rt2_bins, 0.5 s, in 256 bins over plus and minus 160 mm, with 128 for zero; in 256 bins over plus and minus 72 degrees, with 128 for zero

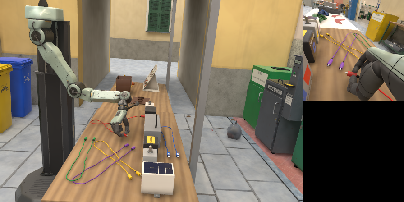R 344 580 35, 25 31 -92, 79 -61 1, 1, tips 23 41 128, 25 68 130, 8 53 77, -14 50 69. Base. Camera 1723 696 697, -96 3 -29, 1 100 7

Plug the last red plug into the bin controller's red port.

0 148 165 141 128 128 176 255 130 134 124 130 122 124 128 129 127 128 128 128 128 128 128
